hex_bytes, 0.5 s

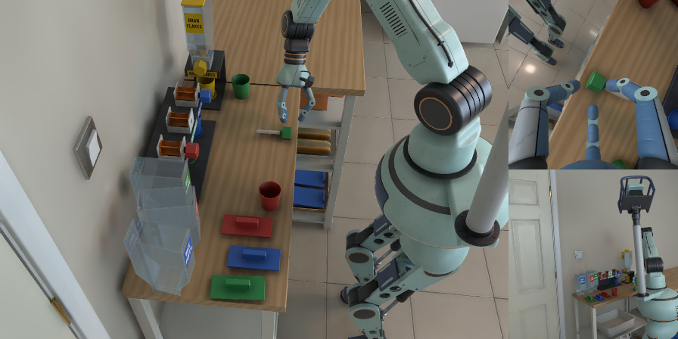R 94 998 1038, -6 87 -50, -99 -1 11, 46, tips 0 -30 146, 27 15 147, -27 15 147. Base. Camera 1878, -1 76 64, 100 1 0

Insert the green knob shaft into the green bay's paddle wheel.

80C8019CB82881C7F7AD3800800800800800800800800800800800800
